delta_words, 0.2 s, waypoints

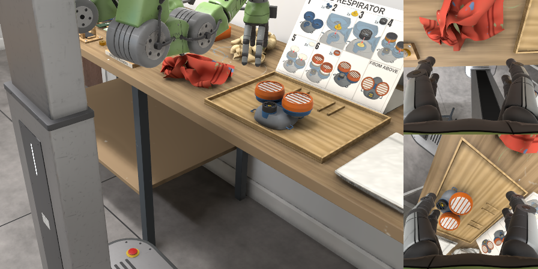R 155 542 1387, 0 100 0, 23 0 97, 126, tips 19 -72 147, 18 73 146, -18 74 146, -18 -74 146. L -89 569 1526, 0 100 0, 61 0 -79, 126, tips 18 74 147, 18 -74 147, -18 -74 147, -18 74 147. Base. Camera 716, 0 51 86, 100 0 0

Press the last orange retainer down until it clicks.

R left 17 up 9 away 19 tipaway 0t500498500i500500500m500501500r500499500 L right 0 B500500500
